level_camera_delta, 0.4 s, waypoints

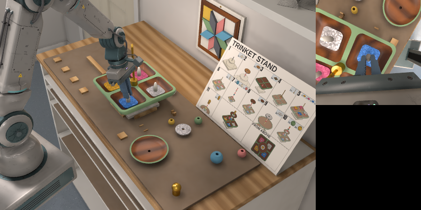R -109 869 1083, 18 98 -10, -45 -1 -89, 11. Base. Camera 995, 0 65 76, 100 0 0

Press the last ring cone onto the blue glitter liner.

R500516500500500500489 B500500500
